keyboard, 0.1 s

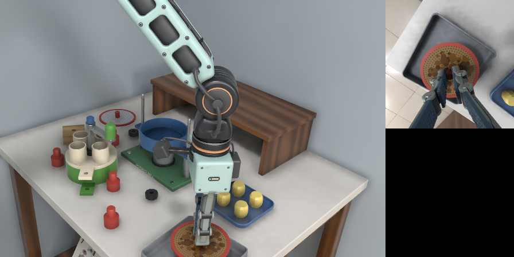R 48 535 591, -1 100 0, -13 0 99, 12. Base. Camera 607, 3 48 88, 100 -6 0

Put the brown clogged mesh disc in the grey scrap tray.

> a2 f3 x12
